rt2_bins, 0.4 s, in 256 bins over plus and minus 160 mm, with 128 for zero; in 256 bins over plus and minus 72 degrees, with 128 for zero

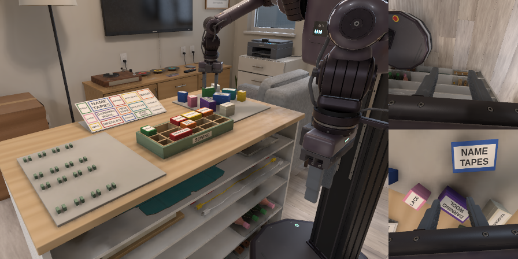R 239 -596 118, 0 0 -100, -81 59 0, 45. L 389 297 168, 0 0 -100, 91 41 0, 51. Base. Camera 737 601 467, -30 -86 -41, -94 33 0

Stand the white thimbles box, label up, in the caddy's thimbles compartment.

0 85 53 128 128 128 157 151 128 128 128 128 128 128 137 128 128 128
